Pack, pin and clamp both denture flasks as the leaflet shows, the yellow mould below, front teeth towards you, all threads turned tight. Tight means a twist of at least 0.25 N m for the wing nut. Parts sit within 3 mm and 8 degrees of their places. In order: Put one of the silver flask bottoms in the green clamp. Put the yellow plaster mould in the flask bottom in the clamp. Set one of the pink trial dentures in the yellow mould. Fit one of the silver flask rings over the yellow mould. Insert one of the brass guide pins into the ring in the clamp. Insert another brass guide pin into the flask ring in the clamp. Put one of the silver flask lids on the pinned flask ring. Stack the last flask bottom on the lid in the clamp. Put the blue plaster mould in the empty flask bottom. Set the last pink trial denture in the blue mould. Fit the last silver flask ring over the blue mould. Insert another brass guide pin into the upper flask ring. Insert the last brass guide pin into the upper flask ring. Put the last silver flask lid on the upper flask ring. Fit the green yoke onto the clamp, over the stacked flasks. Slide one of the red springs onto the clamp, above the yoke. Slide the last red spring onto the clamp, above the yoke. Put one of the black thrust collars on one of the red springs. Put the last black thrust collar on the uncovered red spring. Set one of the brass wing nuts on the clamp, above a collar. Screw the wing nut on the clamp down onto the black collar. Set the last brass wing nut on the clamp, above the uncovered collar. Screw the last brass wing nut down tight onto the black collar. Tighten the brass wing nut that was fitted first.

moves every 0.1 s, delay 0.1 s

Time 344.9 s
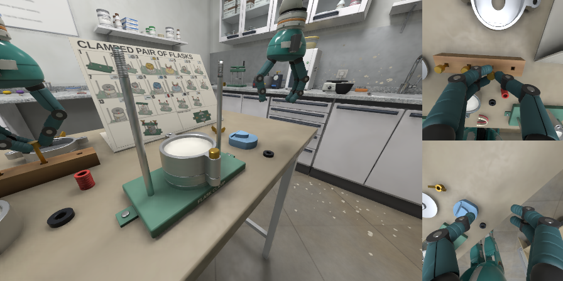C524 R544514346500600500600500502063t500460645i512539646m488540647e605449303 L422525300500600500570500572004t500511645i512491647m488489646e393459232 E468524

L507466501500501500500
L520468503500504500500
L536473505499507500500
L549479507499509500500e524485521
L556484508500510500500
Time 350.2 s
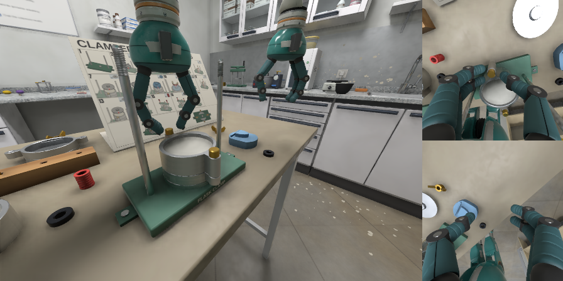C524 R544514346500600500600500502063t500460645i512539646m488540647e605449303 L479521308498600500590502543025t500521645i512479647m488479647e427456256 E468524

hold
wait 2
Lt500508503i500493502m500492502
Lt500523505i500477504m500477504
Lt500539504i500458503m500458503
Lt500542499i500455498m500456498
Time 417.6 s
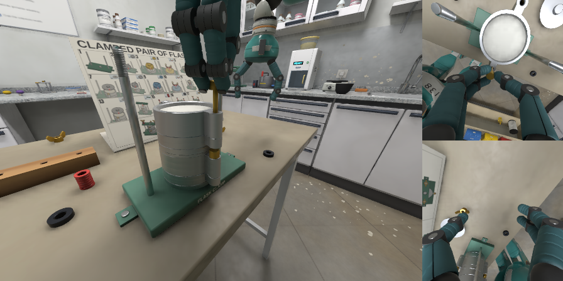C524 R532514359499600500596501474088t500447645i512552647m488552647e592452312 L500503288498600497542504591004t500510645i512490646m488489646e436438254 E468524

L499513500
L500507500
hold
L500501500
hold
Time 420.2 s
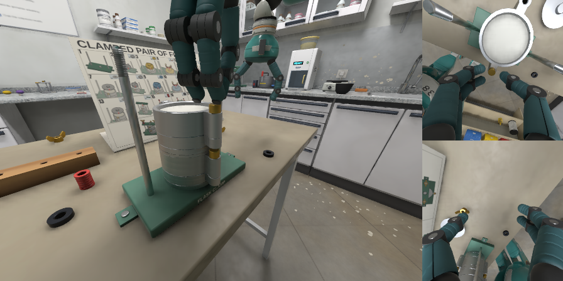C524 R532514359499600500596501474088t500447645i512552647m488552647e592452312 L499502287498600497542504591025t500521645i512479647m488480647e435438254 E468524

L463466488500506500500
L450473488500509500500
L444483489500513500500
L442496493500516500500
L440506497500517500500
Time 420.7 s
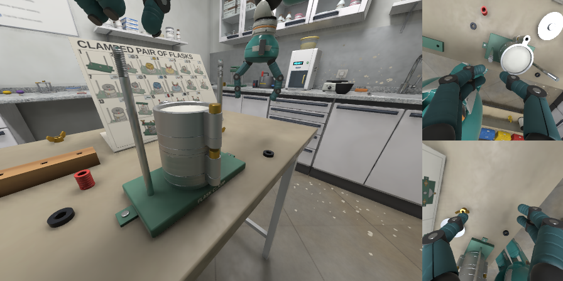C524 R532514359499600500596501474088t500447645i512552647m488552647e592452312 L478487282498600498555503584025t500521645i512479647m488480647e416433243 E468524

L441514499500516500500
L441518499500515500500e464515472
L442521499500514500500
L443522500500513500500
L443523500500512500500
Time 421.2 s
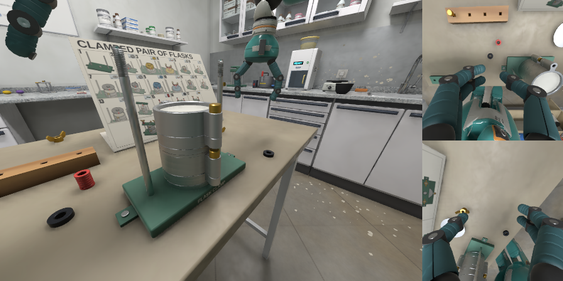C524 R532514359499600500596501474088t500447645i512552647m488552647e592452312 L446494281499600499577501564025t500521645i512479647m488480647e394441228 E468524

L444523501500510500500
L445525501501509500500
L447527501501508500500
L454530501500507500500
L465531502500505500500
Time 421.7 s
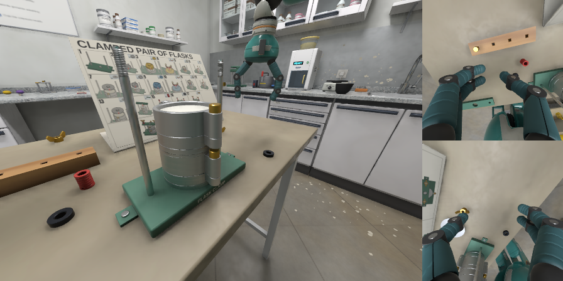C524 R532514359499600500596501474088t500447645i512552647m488552647e592452312 L415508282500600500588500548025t500521645i512479647m488480647e382452214 E468524

L479526501500503501500
L491519501
L498510500
hold
hold
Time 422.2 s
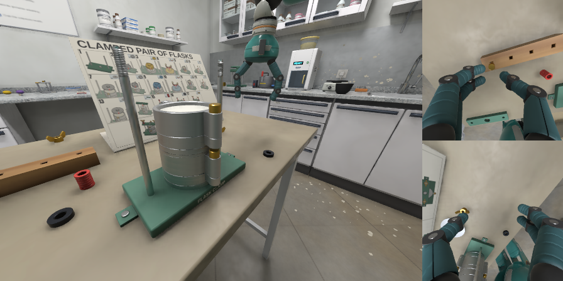C524 R532514359499600500596501474088t500447645i512552647m488552647e592452312 L404520282500600500590500544025t500521645i512479647m488480647e380458211 E468524

hold
hold
L501507500
L501515500500500499500e500503500
L501519499
L500518500
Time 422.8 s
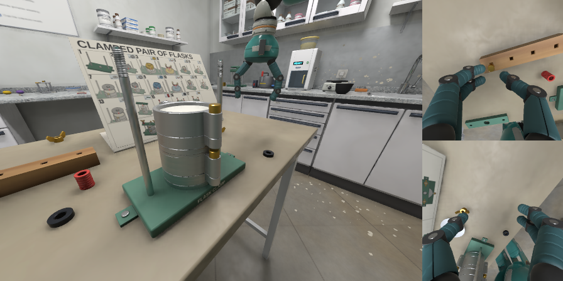C524 R532514358499600500596501474088t500447645i512552647m488552647e592452312 L405524282500600500590500544025t500521645i512479647m488480647e380459211 E468524

L500515500
L500508500
hold
L500501500
hold
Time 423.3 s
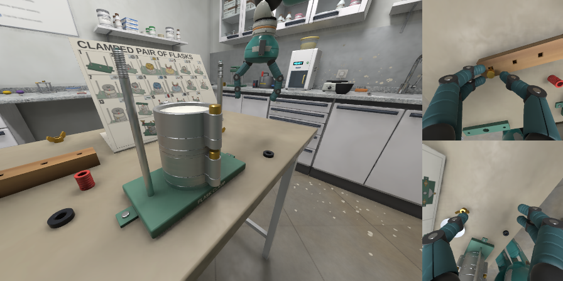C524 R532514358499600500596501474088t500447645i512552647m488552647e592452312 L405530282500600500590500544025t500521645i512479647m488480647e380462212 E468524

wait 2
Lt500495500i500505500m500505500
hold
Lt500495500i500505500m500505500
Lt500495500i500506500m500505500
Lt500495500i500505500m500505500
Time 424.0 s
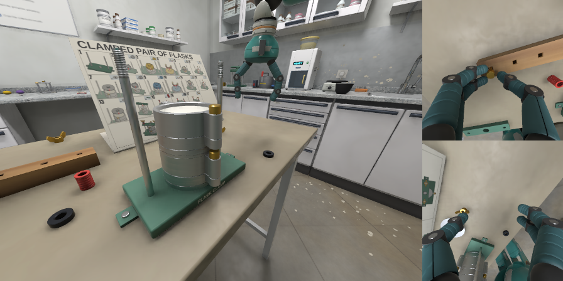C524 R532514359499600500596501474088t500447645i512552647m488552647e592452312 L405530282500600500590500544015t500516645i512484647m488485647e380462212 E468524

Lt500495500i500506500m500505500
Lt500495500i500506500m500505500
Lt500499500i500501500m500501500
Lt500496498i500503498m500503498
Lt500493496i500505497m500506497
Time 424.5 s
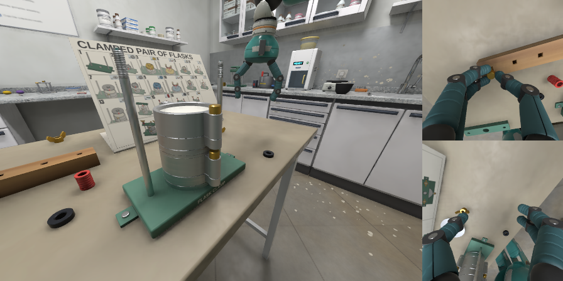C524 R532514359499600500596501474088t500447645i512552647m488552647e592452312 L405530282500600500590500544007t500512646i512489647m488489647e380462212 E468524

Lt500490495i500507496m500507496
Lm500507497
Li500506498
Lt500492497m500507498
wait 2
Rt500499500i500501500m500501500
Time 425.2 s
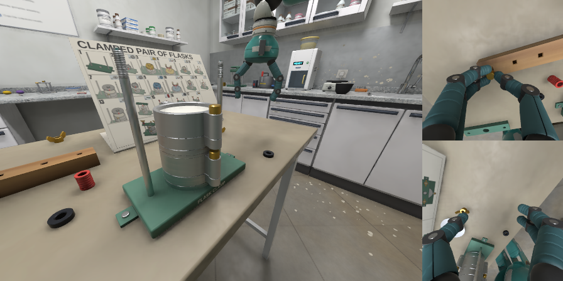C524 R532514359499600500596501474088t500447645i512552647m488552647e592452312 L405530282500600500590500544004t500511645i512490646m488489646e380462212 E468524

Rt500493502i500506501m500506501
Rt500486502i500514501m500513501
Rt500483500i500518500m500515500
Rt500484499i500512500m500515499
Rt500491499i500509499m500510499
Rt500496499
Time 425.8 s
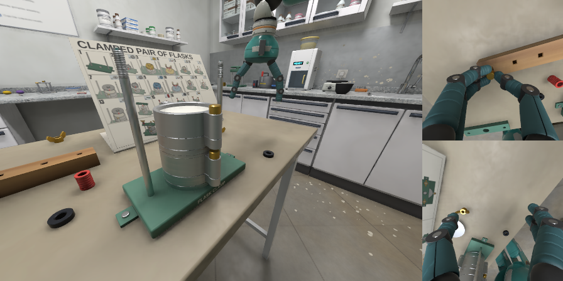C524 R532514359499600500596501474126t500427646i512570647m488571647e592452312 L405530282500600500590500544004t500511645i512490646m488489646e380462212 E468524

hold
hold
Rt500508500i500492500m500491500 L500495500
Rt500512500i500488500m500488500 L500489500
Ri500489499m500489499 L500481500
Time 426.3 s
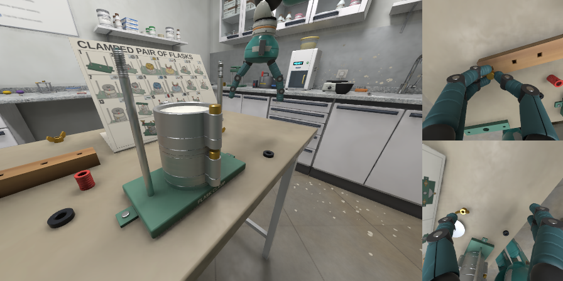C524 R532514359499600500596501474122t500430646i512569647m488569647e592452312 L405529282500600500590500544004t500511645i512490646m488489646e380462212 E468524

Rt500509499i500490499m500490499 L500475500
Rt500506500i500489500m500489500 L502468500
Rt500506500i500488500m500488500 L506465502m500508497
Rt500506500i500488500m500488500 L518464507
Rt500507499i500488496m500488496 L531467511
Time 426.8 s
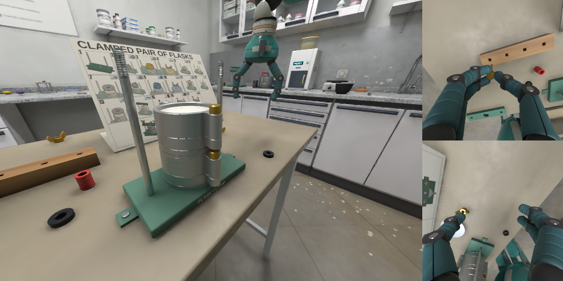C524 R532514359499600500596501474092t500443646i512551647m488551647e592452312 L407513283500600500590500544004t500511645i512490646m488489646e381455211 E468524

Rt500507499i500488491m500488491 L543471516500501500500
Rt500508500i500487485m500487485 L550475518e521485531
Rt500509498i500488488m500488488 L552478519e526485534
Rt500509494i500489493m500489493 L553481519e529487534
Rt500509490i500497497m500497497 L554482520
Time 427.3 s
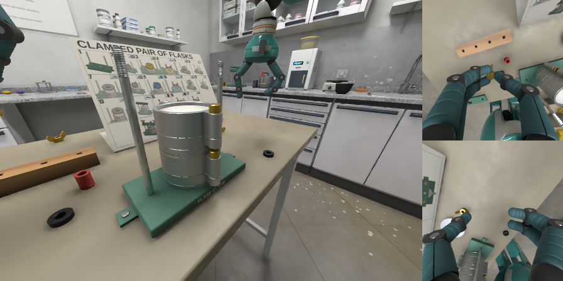C524 R532514359499600500596501474059t500455645i512531632m488531632e592452312 L432498292500600500590500543004t500511645i512490646m488489646e391447226 E468524

Rt500511487i500497499m500497499 L554484520
Rt500511489i500498499m500498499 L555483520
Rt500509494 L555485520500501500500
Rt500503501 L554488519
Rt500501503i500494498m500494498 L551493518
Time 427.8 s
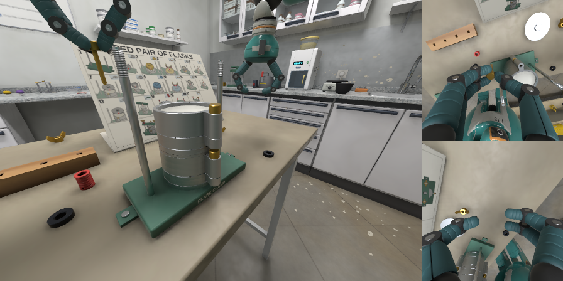C524 R532514359499600500596501474039t500471630i512526630m488526630e592452312 L462489303500600500591500542004t500511645i512490646m488489646e412441244 E468524

Rt500499499i500499500m500499500 L543502515
Rt500503498 L532510512
L517515507
L505515502
L500510500
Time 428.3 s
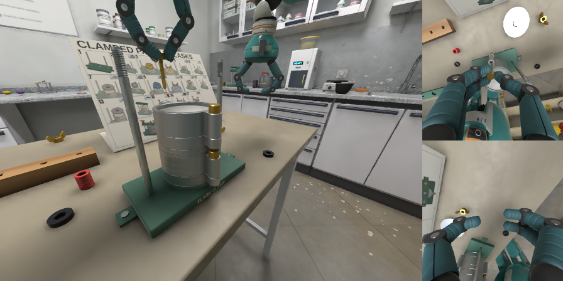C524 R532514359499600500596501474035t500473630i512525630m488525630e592452312 L480493309500600500591500542004t500511645i512490646m488489646e430442254 E468524

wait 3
L500500500
hold
hold
L500502499499500500500
L500504499
L499505499499500500500
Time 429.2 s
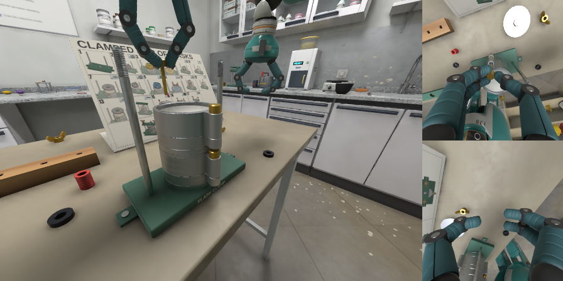C524 R532514359499600500596501474035t500473630i512525630m488525630e592452312 L480495309500600500591500542004t500511645i512490646m488489646e429444254 E468524

L499505500
L500506500
L501507500
L500512500
L500516500
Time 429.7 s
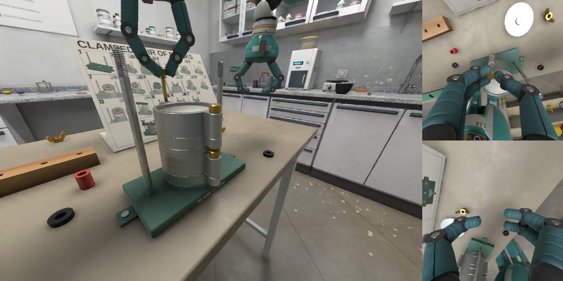C524 R532514359499600500596501474035t500473630i512525630m488525630e592452312 L479498309500600499591501542004t500511645i512490646m488489646e429445254 E468524

L500519500
L500518500
L500513500
L500506500i500505498m500509496
L500502500
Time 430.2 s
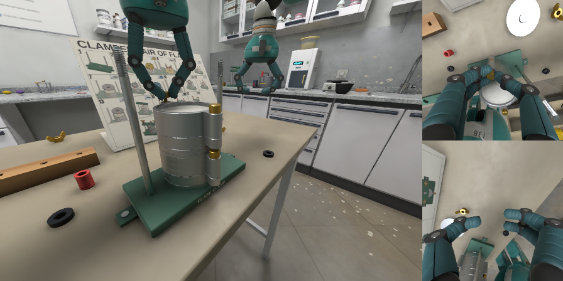C524 R532514359499600500596501474035t500473630i512525630m488525630e592452312 L479507308500600499591501542004t500511645i512490646m488489646e428450255 E468524

hold
hold
Lt500494498i500504499m500506498
Lt500498499i500501499m500502499
Lt500501500i500499500m500499500
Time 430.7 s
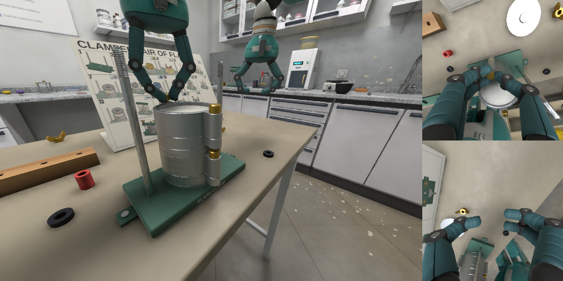C524 R532514359499600500596501474035t500473630i512525630m488525630e592452312 L479507308500600499591501542004t500511645i512490646m488490646e428450255 E468524

Lt500502500i500498500m500498500
Lt500503500i500497500m500497500
Lt500504500i500495500m500496500
Lt500508500i500490500m500491500
Li500492500m500493500
Li500495500
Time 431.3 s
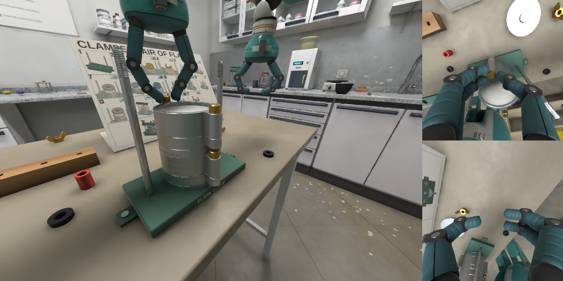C524 R532514359499600500596501474035t500473630i512525630m488525630e592452312 L479507308500600499591501542015t500516645i512485646m488484646e428450255 E468524

hold
hold
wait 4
L500495500
L499489500
L496483499
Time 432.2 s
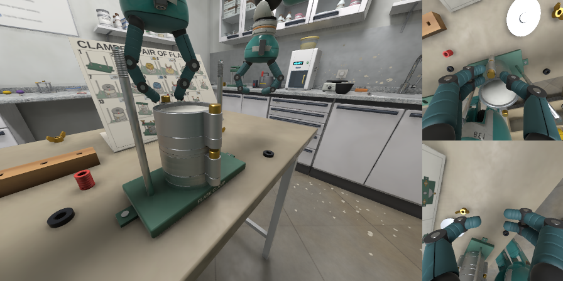C524 R532514359499600500596501474035t500473630i512525630m488525630e592452312 L479507308500600499591501542025t500521645i512480646m488479646e428450255 E468524

R498500500 L490481496
R490502497500498500500 L477486493500498500500
R480503493500496500500 L463495489500497500500
R467505489500494499500 L452505486500496500500
R457507486500491499500e473502512 L446511484500496500500e457503475
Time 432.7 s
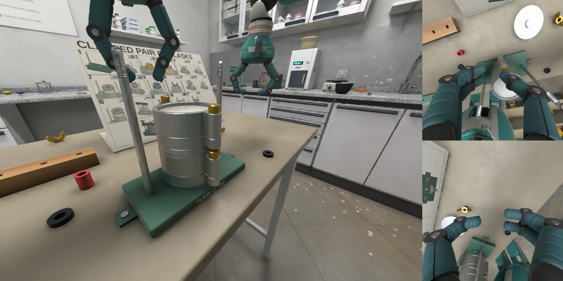C524 R528515357499600500597501476035t500473630i512525630m488525630e589452314 L470499306500600499590500544025t500521645i512480646m488479646e419446250 E468524

R450509483500489500500e467502513 L444515483500496500500
R446510482500489500500 L445516483500495500500
R445513482500489500500 L446517484500495500500
R447515483500489500500 L447518484500496500500
R455519485500490500500 L451516485500496500500
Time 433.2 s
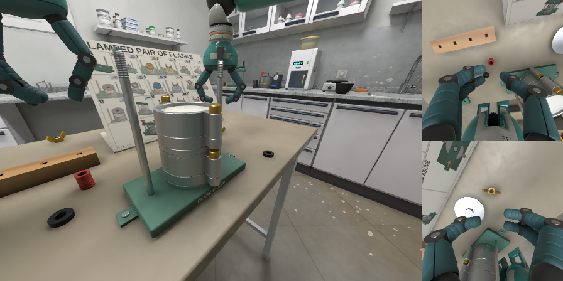C524 R501520348500600500600500496035t500473630i512525630m488525630e570455321 L440507297500600500586500552025t500521645i512480646m488479646e397450235 E468524

R465522488500493500500 L458514487500497500500
R479522493500496500500 L470510491500498501500
R491517497500498501500 L481507495500498501500
R498509500 L491503498
L498501499
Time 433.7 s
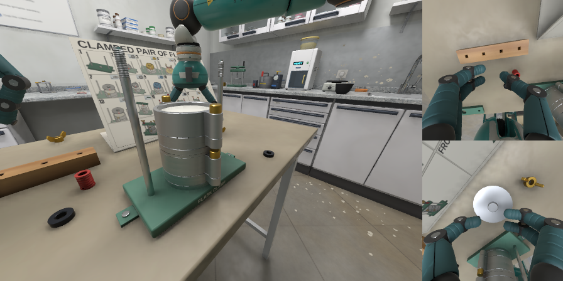C524 R485530343501600500600499507035t500473630i512525630m488525630e556462323 L420514291500600500583500556025t500521645i512480646m488479646e387454223 E468524

R500500500
hold
hold
R500509500
R500519500
R500524500
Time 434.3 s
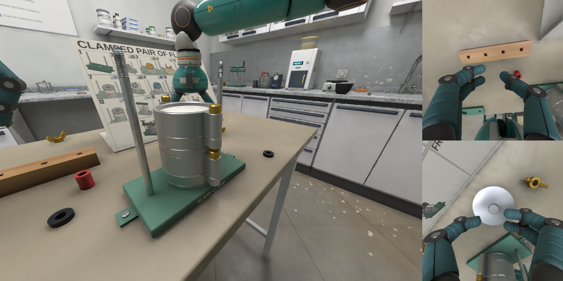C524 R485534343500600500600500507035t500473630i512525630m488525630e556463323 L419514290500600500582500557025t500521645i512480646m488479646e387454223 E468524

R500524500
R501518500
R501511501
R500504501
hold
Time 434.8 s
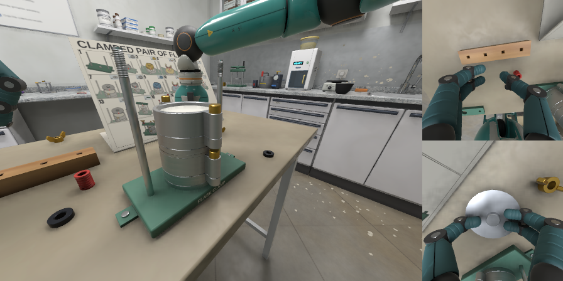C524 R485543343500600500600500507035t500473630i512525630m488525630e555468323 L419514290500600500582500557025t500521645i512480646m488479646e387454223 E468524

hold
R500501499
R500502500
R500502500
Rm500501501
hold
Ri500501501
Rt500504500i500497501m500497501
Rt500512500i500489501m500489501
Ri500488501m500488501
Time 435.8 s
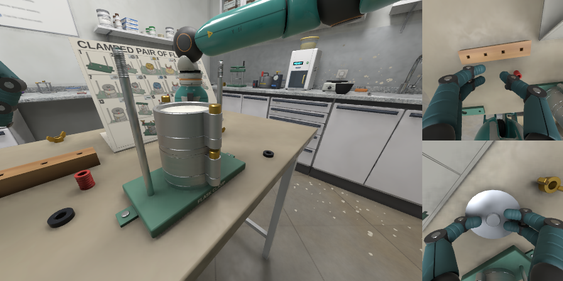C524 R485543343500600500600500507032t500475630i512524630m488524630e555468323 L419514290500600500582500557025t500521645i512480646m488479646e387454223 E468524

Rt500509500i500489500m500489500
Rt500494500i500495500m500495500
Rt500498498i500498498m500497498
Rt500505495i500494496m500493496
Rt500513492i500492495m500491495
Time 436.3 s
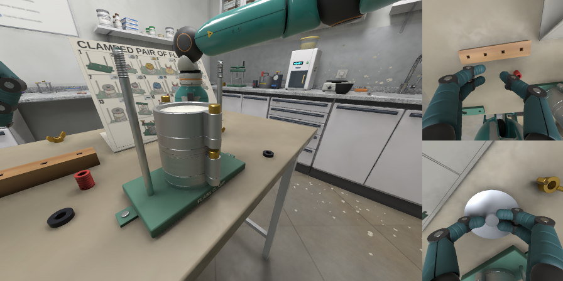C524 R485543343500600500600500507018t500479629i512513630m488515630e555468323 L419514290500600500582500557025t500521645i512480646m488479646e387454223 E468524

Rt500513492i500491495m500490495
Rt500515493i500489495m500488495
hold
Ri500488495
Ri500488494m500487494
R500501500
R500497500
R500491499t500513493i500489494
R499483499t500512493m500488493e502488500
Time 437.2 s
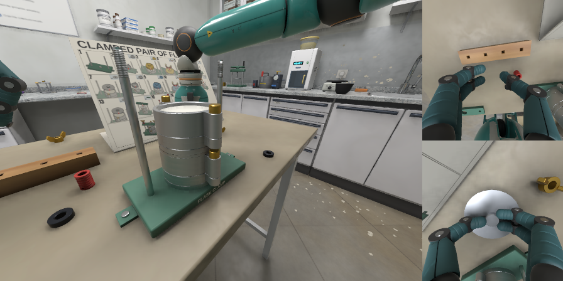C524 R485543343500600500600500507015t500482629i512513631m488515631e555468323 L419514290500600500582500557025t500521645i512480646m488479646e387454223 E468524

R499475497
R500464491500499500500t500511494m500488493
R499454485i500490494
R499450477500498500500
R499450472500497500500
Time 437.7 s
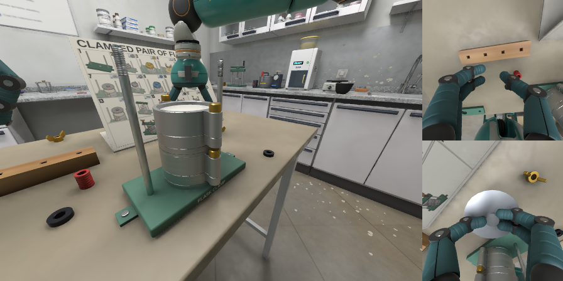C524 R485526339500600500600500508015t500482629i512513631m488515631e557459323 L419514290500600500582500557025t500521645i512480646m488479646e387454223 E468524

R498451468500495500500t500510494
R497455463499493499500
R498462457499493499500e497478495
R499470452499493500500e497480495
R505483451499494500500e501486496
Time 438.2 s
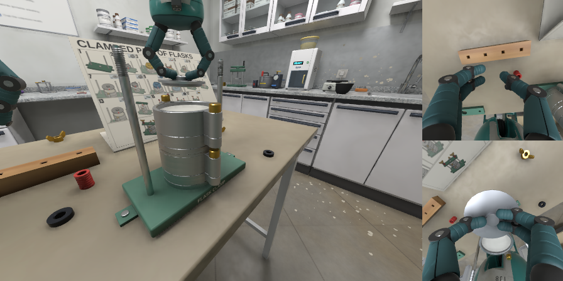C524 R484502320500600501598500518015t500482629i512513631m488515631e559446321 L419514290500600500582500557025t500521645i512480646m488479646e387454223 E468524

R512496454499495499500
R513509466500496500500
R511520477499497500500
R507521488
R502517497
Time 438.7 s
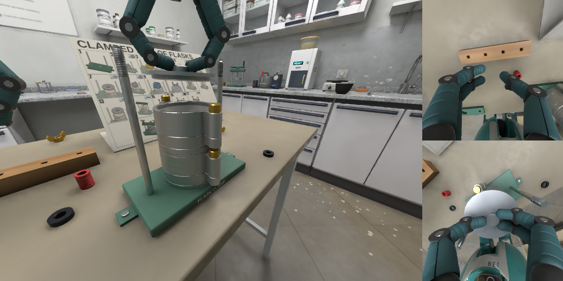C524 R489501299500600500596500527015t500482629i512513631m488515631e561444320 L419514290500600500582500557025t500521645i512480646m488479646e387454223 E468524

R500510500500500500500
hold
hold
hold
hold
R499502500500500498500t500510495
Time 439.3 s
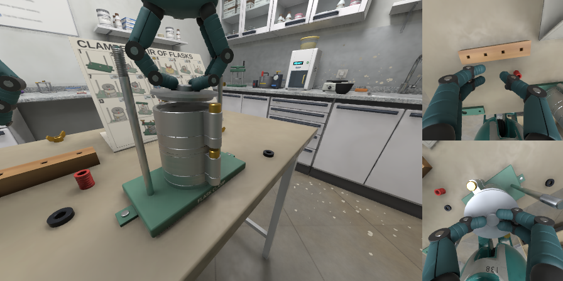C524 R489506298500600500596500527015t500482629i512513631m488515631e561446320 L419514290500600500582500557025t500521645i512480646m488479646e387454223 E468524

R499505500500500496500
R499507500
R500507500
R500506500
R500505500
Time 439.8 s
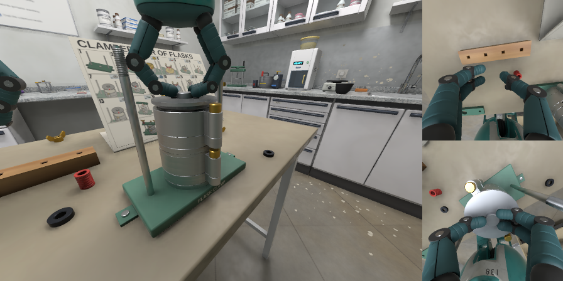C524 R489509298504600500596497528015t500482629i512513631m488515631e558447321 L419514290500600500582500557025t500521645i512480646m488479646e387454223 E468524

R500503500
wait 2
R500501500t500505498i500495498m500494497
Rt500500501i500499500m500499500
Rt500498500i500502500m500502500
Rt500497500i500503500m500503500
Rt500496500i500505500m500504500
Rt500492500i500510500m500510500
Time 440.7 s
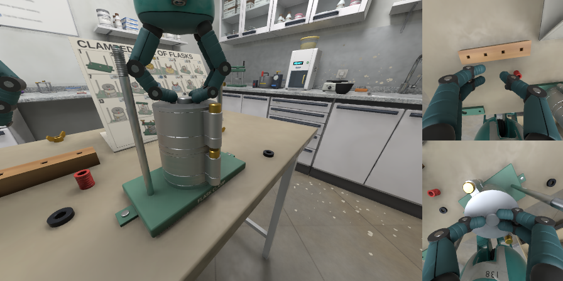C524 R489510298503600500596497527018t500480629i512515631m488516631e558448321 L419514290500600500582500557025t500521645i512480646m488479646e387454223 E468524

Rt500488501i500511499m500514499
Rt500488502i500509500m500513499
Rt500490502i500505500m500508499
Rm500501500
Rm500497500
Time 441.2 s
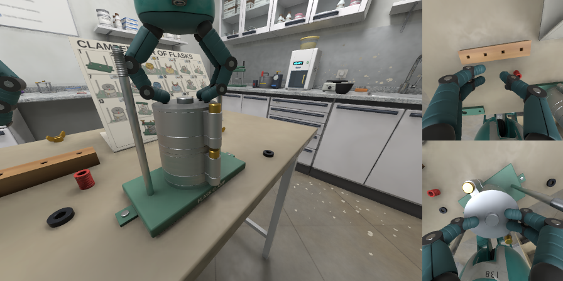C524 R489510298503600500596497527042t500469629i512526631m488530630e558448321 L419514290500600500582500557025t500521645i512480646m488479646e387454223 E468524

Rt500498501
hold
Rt500500501
Rt500501500
Rt500502500
hold
Rt500503501
hold
Rt500503501
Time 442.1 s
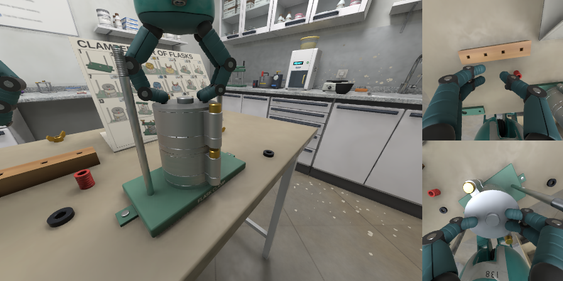C524 R489510298503600500596497528041t500469629i512527631m488527630e558448321 L419514290500600500582500557025t500521645i512480646m488479646e387454223 E468524

hold
hold
R501495500t500495503i500506501m500506502 L493500493t500504500i500496500m500497500
R500488500t500494503 L485500484
R497477498500503500500t500495501m500505501 L475499473500499500500e485495469
R493469494500507500500t500499499 L467499465500498500500e483494460
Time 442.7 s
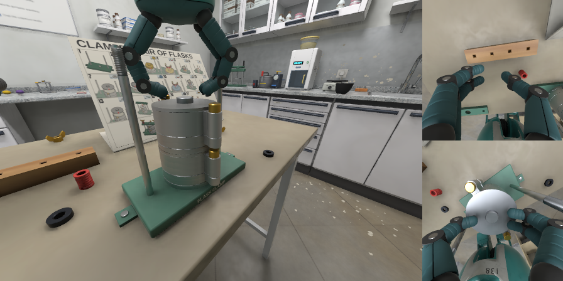C524 R489507298503600500596497527049t500466632i512531632m488532632e558447321 L415514286500600500582500557031t500524645i512477646m488477647e384454219 E468524

R483466484500519500500 L462498460500498500500e482495452
R472471472499529500500e466477492 L460500458500498499500e485497450
R468483460499530500500 L458499457499498500500
R468495452500526500500 L458498456499498500500
R469509449500519500500 L459500455499498500500
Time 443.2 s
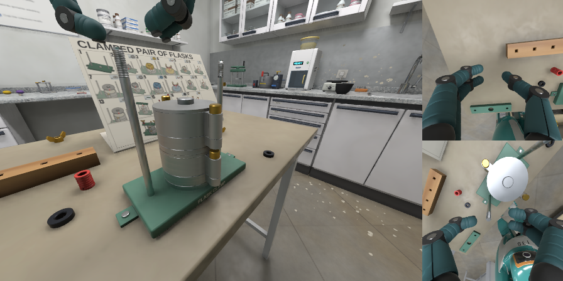C524 R477493284503600499599497485050t500466631i512533632m488533632e546436317 L393513263500600500580500560032t500525645i512476646m488476647e376451193 E468524

R467516450500512501500 L460498457500498500500
R466521451500509501500 L463499461500498500500
R465522451500509501500e448500475 L468500467500498500500
R466523451500510501500 L477499476
R468523451500512501500 L486499485499499500500
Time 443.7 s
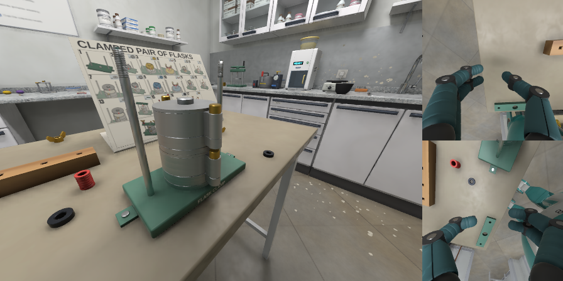C524 R458503256502600499593498463050t500466631i512533632m488533632e516435306 L374513242500600501578499563032t500525645i512476646m488476647e377449168 E468524

R468524451500514501500 L493500493
R468525452500514502500
R469528452500515501500
R470529454500515501500
R474532462500513501500
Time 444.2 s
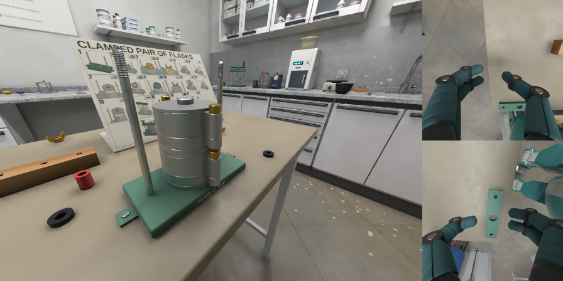C524 R441518229501600500580499440050t500466631i512533632m488533632e491440285 L371513239500600500577500564032t500525645i512476646m488476647e377449165 E468524

R479534470500510501500
R487529483500506501500
R494521493
R499511499499501501500
hold
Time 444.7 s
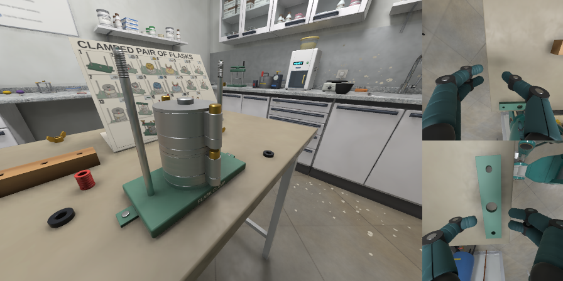C524 R433532218501600500571500430050t500466631i512533632m488533632e480450270 L371513239500600500577500564032t500525645i512476646m488476647e377449165 E468524

hold
hold
hold
R499510501
R499520503501499500500
R499526503
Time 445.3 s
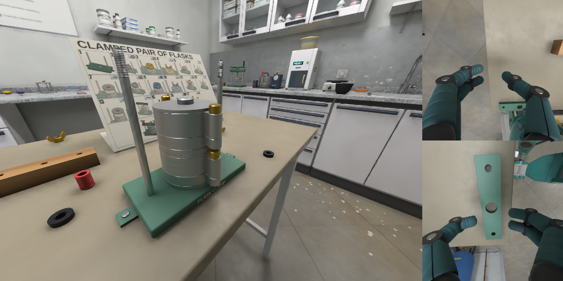C524 R433534218500600500571500430050t500466631i512533632m488533632e480451271 L371513239500600500577500564032t500525645i512476646m488476647e377449165 E468524

R499526502
R500521501
R500512501
R500505500
hold
